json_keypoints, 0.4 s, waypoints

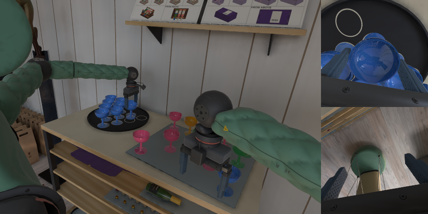R 482 -204 235, 0 0 -100, 0 -100 0, 110. L 862 577 125, 0 0 -100, -97 -26 0, 88. Base. Camera 81 -407 611, 68 63 -37, 69 -72 6
{"right": {"points": [482.7, -203.4, 354.8, 482.4, -138.7, 234.6, 482.4, -268.7, 234.9]}, "left": {"points": [861.8, 577.5, 245.0, 809.8, 563.4, 125.0, 913.8, 591.4, 125.0]}, "base": [0.0, 0.0, 0.000]}

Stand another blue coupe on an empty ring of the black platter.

{"right": {"points": [482.7, -203.0, 354.8, 482.4, -138.5, 234.5, 482.5, -268.5, 235.1]}, "left": {"points": [861.1, 580.0, 227.2, 810.7, 565.9, 107.2, 911.3, 594.0, 107.2]}, "base": [0.2, -0.4, 0.000]}
